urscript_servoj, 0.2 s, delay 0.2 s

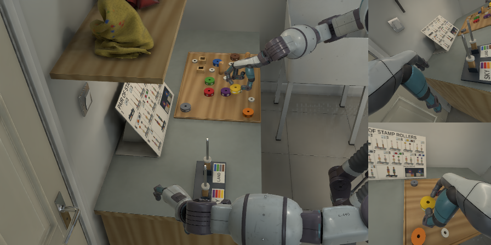R joints 30 51 -33 131 14 -79 90, 587 -222 128, 23 29 -93, 85 -52 5, 24, tips 24 27 134, 25 87 136, 9 56 80. L joints 65 64 -55 74 118 -48 -61, 766 486 149, 18 -18 -97, -67 70 -25, 119, tips 22 14 152, 30 -130 154, 6 -130 154. Torso joints 525. Base. Camera 598 1230 1225, 12 -73 -67, -99 -13 -4
servoj([0.5198, 0.8974, -0.5846, 2.2908, 0.2401, -1.3808, 1.5697]) # right
rq_move(205) # right
set_thumb([0.024, 0.027, 0.134]) # right
set_index([0.025, 0.087, 0.136]) # right
set_middle([0.009, 0.056, 0.080]) # right
servoj([1.1360, 1.1244, -0.9584, 1.2977, 2.0664, -0.8407, -1.0581]) # left
rq_move(0) # left
set_thumb([0.022, 0.014, 0.152]) # left
set_index([0.030, -0.130, 0.154]) # left
set_middle([0.006, -0.130, 0.154]) # left
set_torso([0.525])
set_base([0.000, 0.000, 0.0000])

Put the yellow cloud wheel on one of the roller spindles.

servoj([0.7320, 0.7074, -0.7226, 2.2490, 0.3017, -1.4534, 1.4049]) # right
rq_move(237) # right
set_thumb([0.025, 0.036, 0.131]) # right
set_index([0.026, 0.079, 0.133]) # right
set_middle([0.009, 0.056, 0.079]) # right
servoj([1.1347, 1.1241, -0.9576, 1.2970, 2.0681, -0.8403, -1.0600]) # left
set_base([0.000, 0.000, 0.0002])
